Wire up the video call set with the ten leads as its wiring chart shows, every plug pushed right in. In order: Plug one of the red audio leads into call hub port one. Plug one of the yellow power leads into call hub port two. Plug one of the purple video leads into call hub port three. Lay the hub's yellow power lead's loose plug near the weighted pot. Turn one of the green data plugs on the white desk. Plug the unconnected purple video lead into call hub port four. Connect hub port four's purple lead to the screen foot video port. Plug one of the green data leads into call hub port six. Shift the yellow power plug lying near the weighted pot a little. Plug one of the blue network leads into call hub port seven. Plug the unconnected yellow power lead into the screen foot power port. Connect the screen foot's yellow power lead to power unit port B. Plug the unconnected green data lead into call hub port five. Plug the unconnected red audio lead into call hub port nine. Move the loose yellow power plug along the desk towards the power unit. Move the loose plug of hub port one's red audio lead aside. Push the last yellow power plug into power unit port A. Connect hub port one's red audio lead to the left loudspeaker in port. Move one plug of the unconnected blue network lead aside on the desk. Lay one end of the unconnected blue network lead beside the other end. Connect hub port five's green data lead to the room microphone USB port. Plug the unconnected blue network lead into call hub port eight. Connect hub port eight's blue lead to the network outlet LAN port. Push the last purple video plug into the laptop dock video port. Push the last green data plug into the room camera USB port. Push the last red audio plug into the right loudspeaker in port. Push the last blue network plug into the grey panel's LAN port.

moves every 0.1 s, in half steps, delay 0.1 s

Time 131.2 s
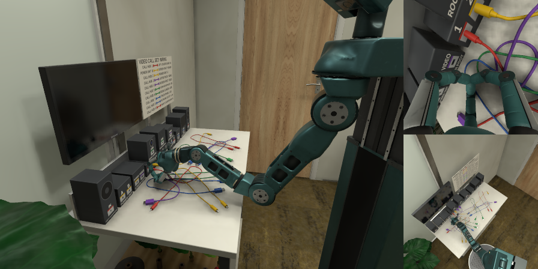C521 R449628458440578517575563478000t500492636i507504637m494504636e553615417

Rt500501499
Rt500499499i500500498m500500499
Rt500493500i506503499m494503500
Rt500488501i510506500m489506501
Ri510506501m489506501
hold
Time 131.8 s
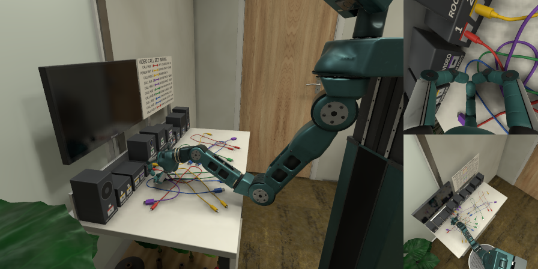C521 R449628458439578517575563478012t500484636i512507635m489506636e553615417

hold
Ri501500500
hold
Rt500501500i499500500m501500500
hold
R505496498
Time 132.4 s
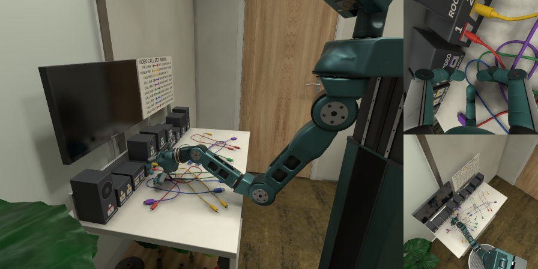C521 R449628458440578517575563478025t500479637i518510636m482510636e553615417

R511492497
R525482495
R538472492
R544468489
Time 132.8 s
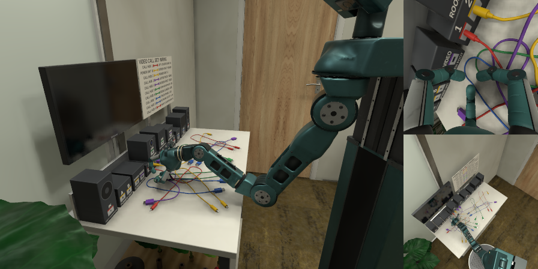C521 R453625457439578517575563478024t500480637i518510636m482510636e555616416

R543468491
R533474492
R523482494
R513492497
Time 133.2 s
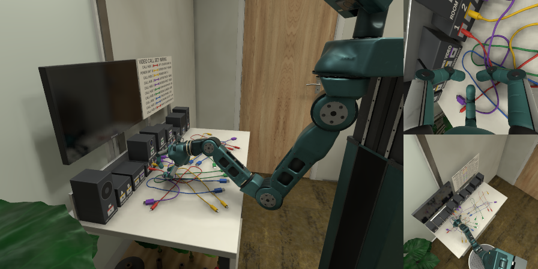C521 R461618455439578517574563478024t500480637i518510636m482510636e559618415

hold
hold
R501498489500494496500t500501500i499500500m501499500
R503496477500488491500t500502499i498499499m502499499
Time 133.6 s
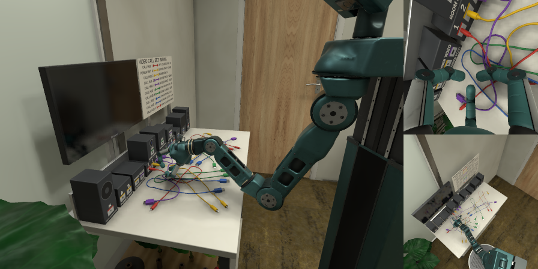C521 R462618455440578517575562478024t500480637i518510636m482510636e560619415

R504494457500478487500t500505497i494496496m506496496
R505500437499470479500t500501499i498499499m502499499
R506510427499466475500t500499501i501501501m499501501
R507522425500464473500
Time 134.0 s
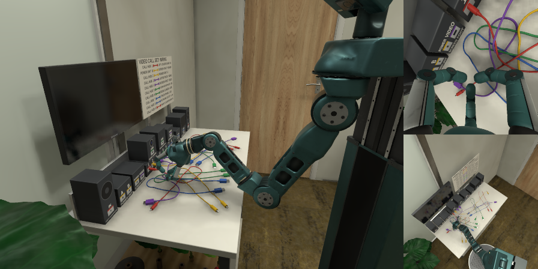C521 R463618444448585506585553493016t500483635i514508634m486508634e557618415

R508534428499464475500i502501502
R506538436497468479500
R504532453499476484500
R503520472498486490500
